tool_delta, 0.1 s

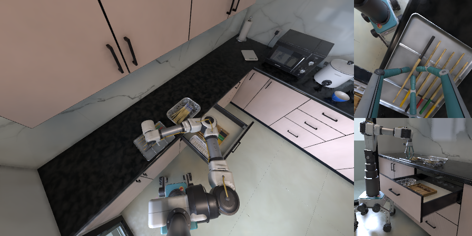R -175 949 311, 0 100 0, -68 0 73, 20, tips 0 -16 199, 14 8 199, -14 8 199. Base. Camera 1161, 0 87 50, 100 0 0

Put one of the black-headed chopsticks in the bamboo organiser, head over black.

R500500500500500500492t500504500i496498500m504497500 B500500500
